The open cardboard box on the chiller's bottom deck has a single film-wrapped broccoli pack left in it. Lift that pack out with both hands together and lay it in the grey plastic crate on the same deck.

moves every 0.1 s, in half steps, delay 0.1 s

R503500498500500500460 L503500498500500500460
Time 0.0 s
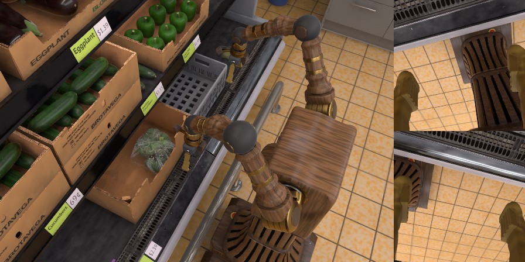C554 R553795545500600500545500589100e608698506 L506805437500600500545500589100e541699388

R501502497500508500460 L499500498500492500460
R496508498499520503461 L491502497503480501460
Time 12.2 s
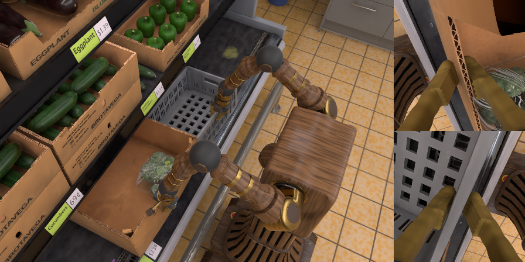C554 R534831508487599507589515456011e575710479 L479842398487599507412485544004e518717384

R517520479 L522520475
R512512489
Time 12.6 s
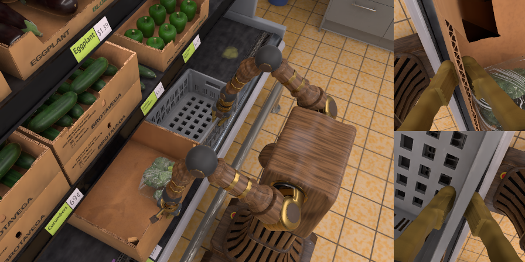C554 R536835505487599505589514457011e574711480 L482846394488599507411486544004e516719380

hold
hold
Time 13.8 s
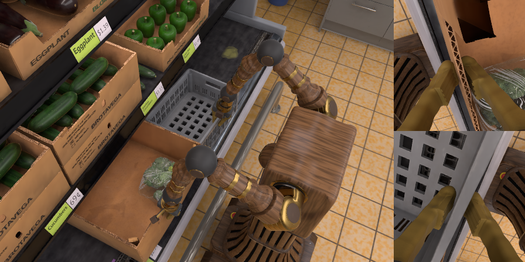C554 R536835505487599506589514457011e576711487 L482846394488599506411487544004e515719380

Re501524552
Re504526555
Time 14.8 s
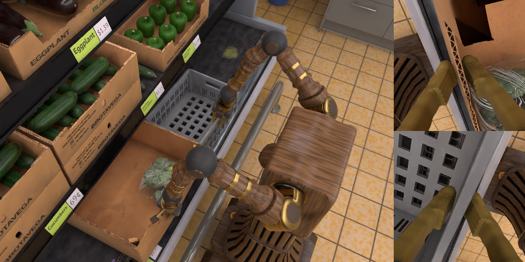C554 R536835504488599505589513457011e582713503 L482846394488599507411486544016e515719380

R499480503502498503540 L503484498500500500540
R499458498501498502540 L504468495500500500525
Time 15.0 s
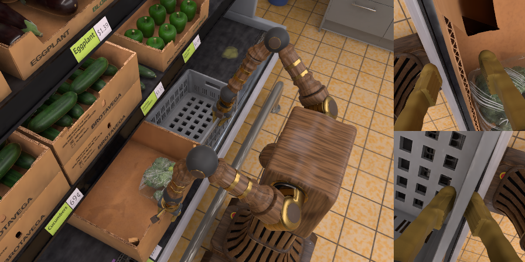C554 R536835505488599506589514456011e586715510 L482846394487599507411486544055e516719380

R497426499500498500540 L507442496
R493406497500500500539e543492531 L505424497
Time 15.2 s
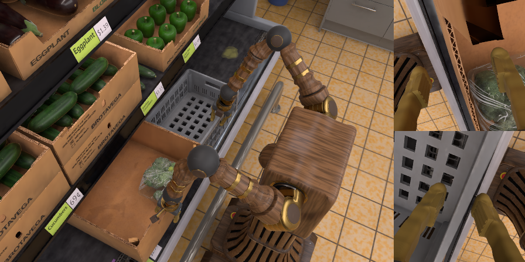C554 R535831505487599506589515457041e588715511 L482843393488599507411486544070e517717379

R478404486e527496523 L500424500
R457418471 L491436504502500499500
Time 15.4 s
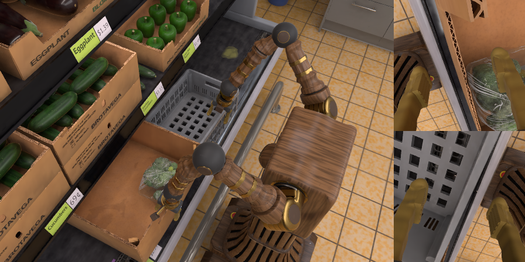C554 R535823505487599506589514456070e593712513 L482837393487599507411486544070e520713379

R430440450 L481456508503500498500
R409458436 L470472513506500498500
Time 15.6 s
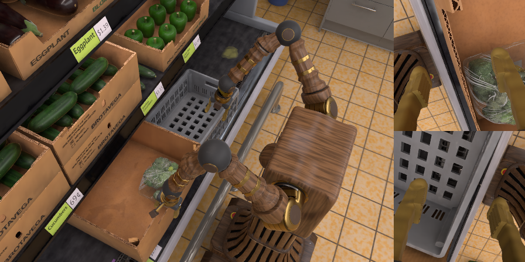C554 R531817502487599506589515456070e595710514 L481832394488599507411486544070e524709379

R396470425e409546458 L465480516508500497500
R393476420e404554454 L466484518508500497500
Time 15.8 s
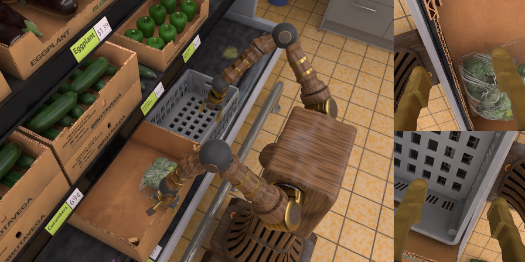C554 R523813497487599507589514456070e592710510 L479830395488599509411486543070e524708378

R393478420e404562451 L466486518508500497500
R392478418e403564442 L466488518508500497500e468532500
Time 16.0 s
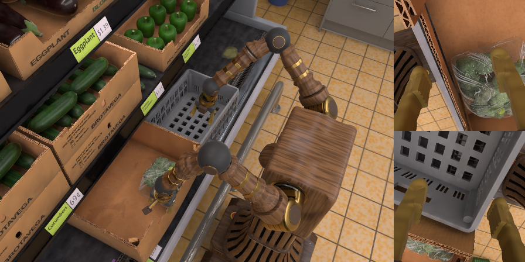C554 R514811491488599507589514456070e585712506 L476828397489599511411486543070e524708377

R399484414503500501500e405570431 L465490519508500497500e464536497
R404490408506500501500 L463494520508500497500
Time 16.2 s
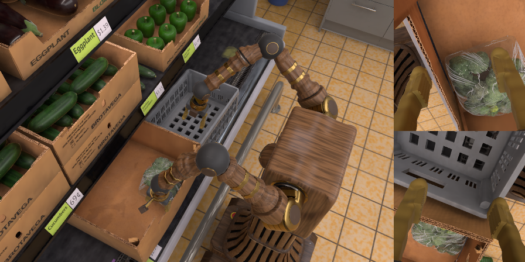C554 R504810485488599507589514456070e579716501 L473828399490599513411485543070e523709376

R415500398511500498500 L462498523511502498500
R422508396513500498500e410594394 L464502525512502497500
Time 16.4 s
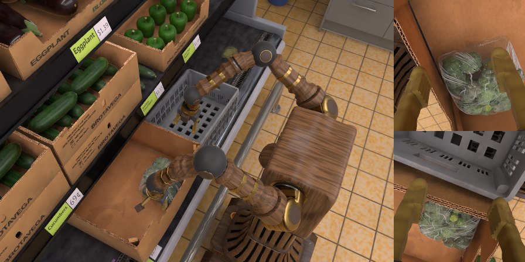C554 R496809477488599508589514457070e572719495 L469827400491598515411485543070e521711375

R432518396515500497500e420606395 L465508523512500497500
R446534409513502498500 L468516521511500498500
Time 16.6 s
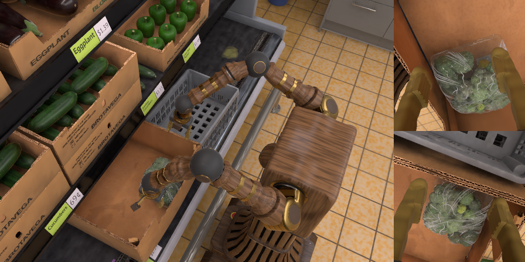C554 R490810469490599512589514457070e566724486 L466828402493598519411485543070e519713373

R465562434509502499500 L478526517
R484588458e453618462 L489536512504500499500
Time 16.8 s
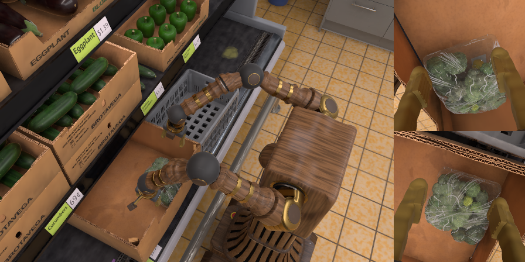C554 R485813461491598516589515457070e561730478 L463829404493597522411485542070e516715372

R497606478e462614487 L498544508
R505610489e468610495 L502546506
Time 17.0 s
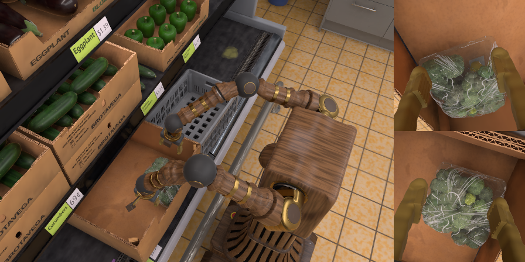C554 R483821458492598517589515457070e557737473 L462832405494597523411484542070e514718372

R507594493501498502500e477594491 L502540503
R508570494e482584495 L503530501
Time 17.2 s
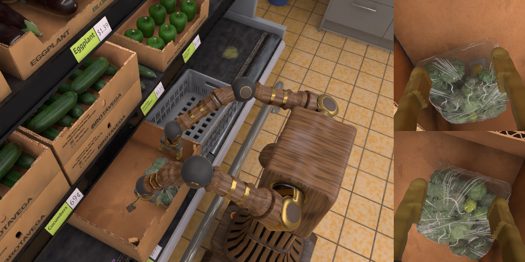C554 R483830458492598517589515457070e555743473 L462836406494597523411484542070e512721373

R508540497 L503516501
R507518500
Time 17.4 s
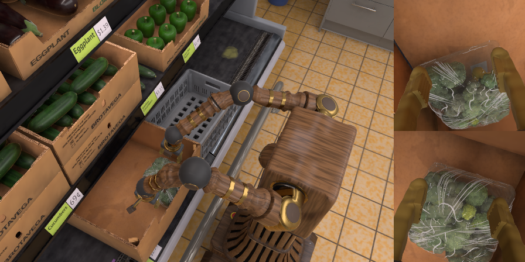C554 R483836457492598518589515458070e554748473 L462839406494597523411484542070e511723373

hold
hold
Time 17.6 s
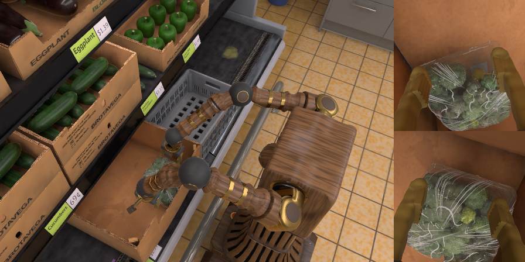C554 R483837457491598518589515458070e554750473 L462840407494597523411484542070e511724373

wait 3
R504498499
L503498498
hold
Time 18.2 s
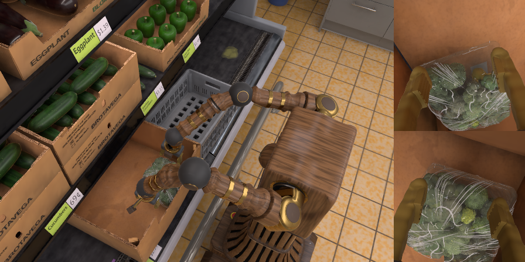C554 R483837457491598518589516458070e554750473 L462840407494597523411484542070e511724373

hold
R506498501 L503500498
R510506508503500501500 L501506494
